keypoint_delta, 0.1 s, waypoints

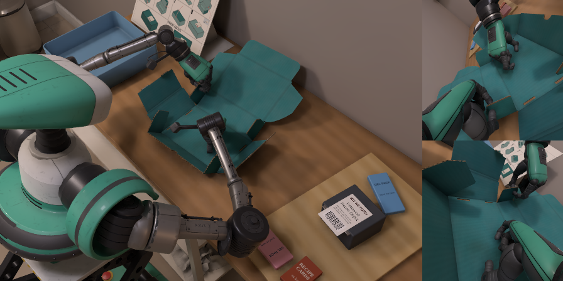R -80 1158 986, 0 100 -1, -2 1 100, 29, tips 16 16 107, 17 77 107, 6 44 74, -10 40 66, -22 39 60. L -101 1094 1160, 13 98 16, -76 0 65, 0, tips 16 -36 106, 19 -50 108, 7 -45 65, -10 -41 57, -21 -41 52. Base. Camera 1157, -5 76 65, 100 6 0

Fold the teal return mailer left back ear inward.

R502511501499498490500501500t501499499i498510504m500500499r500500499l500500500 L468509467505497511512496505t504484490i504515487m500500498r500498499l500499499 B500500500
